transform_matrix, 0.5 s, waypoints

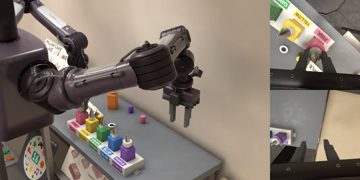R 466 -322 247, 0 0 -100, 23 -97 0, 42. L 385 170 113, 0 0 -100, -57 82 0, 31. Base. Camera -328 -1072 920, 56 69 -46, 78 -63 0
right matrix: 0.972 0.233 -0.003 0.466 0.233 -0.972 -0.001 -0.322 -0.003 0.000 -1.000 0.247; gripper: 0.042
left matrix: -0.820 -0.572 -0.001 0.385 -0.572 0.820 0.004 0.170 -0.002 0.004 -1.000 0.113; gripper: 0.031
base: 0.000 0.000 0.000

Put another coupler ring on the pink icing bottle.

right matrix: 0.973 0.230 0.000 0.465 0.230 -0.973 -0.001 -0.322 0.000 0.001 -1.000 0.247
left matrix: -0.885 -0.466 -0.002 0.384 -0.466 0.885 0.005 0.170 -0.001 0.006 -1.000 0.111; gripper: 0.042
base: 0.000 0.000 0.001
